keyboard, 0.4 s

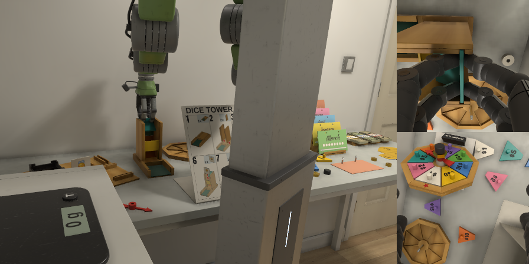R 294 146 1322, 13 94 31, 65 16 -75, 126, tips 18 -74 147, 18 74 147, -18 74 147, -18 -74 147. L -183 295 1228, 1 100 0, -43 0 90, 0, tips 19 5 147, 18 -9 146, -18 -8 147, -18 6 146. Base. Camera 460, 2 26 96, 100 -6 0

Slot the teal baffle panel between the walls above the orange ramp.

L> f1 thumb 0 9 6 index 0 -12 7 middle 0 -12 7 ring 0 11 6
